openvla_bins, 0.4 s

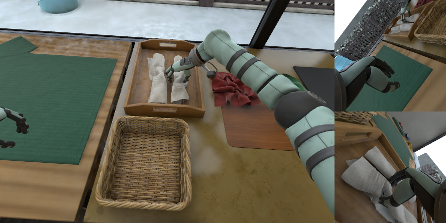R 42 -125 654, -6 46 88, -99 -11 -1, 42, tips 13 12 104, 18 66 105, 3 67 105. L -349 57 378, -4 58 81, -23 78 -58, 22, tips 13 -22 104, 18 -57 105, 4 -56 105. Base. Head -9 39. Camera 491, 4 -58 -81

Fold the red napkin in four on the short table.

129 123 118 128 128 128 134 128 128 128 128 128 128 128 128 128 128 128 128 128 128 128 71 128 128 128 128 128 128 128 128 128 128 128 128 128 128
